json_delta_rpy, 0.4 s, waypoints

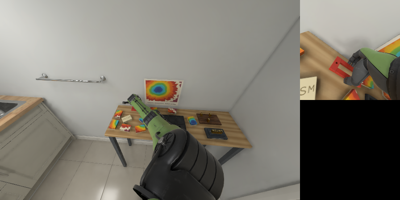R 533 -605 73, -7 -3 -100, 40 -92 0, 43, tips 14 17 124, 24 75 125, 7 76 125, -10 42 56. Base. Head -60 40. Camera 93 -74 749, 38 -66 -64, -86 -50 0

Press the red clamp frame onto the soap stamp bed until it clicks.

{"arm": {"position": {"x": -0.1, "y": 0.2, "z": 60.2}, "rotation": {"roll": 0.2, "pitch": -0.1, "yaw": 0.1}, "grip": 0.30, "thumb": {"thumb_x": 4.4, "thumb_y": 41.2, "thumb_z": -14.1}, "index": {"index_x": -2.2, "index_y": -24.2, "index_z": -6.3}, "middle": {"middle_x": -1.5, "middle_y": -20.4, "middle_z": -6.4}, "ring": {"ring_x": 0.0, "ring_y": 0.0, "ring_z": -0.1}}}
